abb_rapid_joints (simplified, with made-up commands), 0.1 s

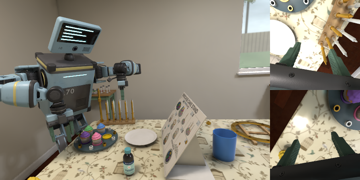R joints 116 53 -102 118 -94 80 -108, 432 -240 142, -1 0 -100, 12 99 0, 74. L joints 114 50 -84 124 94 -96 119, 404 203 232, 0 0 -100, -71 71 0, 66. Torso joints 430. Base. Camera 1138 -480 470, -66 73 -19, 75 66 -6
T_ROB_R: MoveAbsJ [115.9,53.5,-102.0,118.3,-93.6,80.1,-108.5], v10, fine, tool0;
T_ROB_R: g_MoveTo 73.9;
T_ROB_L: MoveAbsJ [114.4,50.3,-83.5,124.3,94.0,-95.6,119.3], v10, fine, tool0;
T_ROB_L: g_MoveTo 65.6;
Set_torso [430.2];
Set_base [0.0,0.0,0.0];

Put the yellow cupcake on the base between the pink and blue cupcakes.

T_ROB_R: MoveAbsJ [114.4,58.2,-102.7,112.6,-94.1,78.4,-116.2], v400, fine, tool0;
T_ROB_L: MoveAbsJ [114.3,50.2,-83.6,124.3,94.0,-95.6,119.3], v20, fine, tool0;
Set_base [-0.1,0.1,0.0];
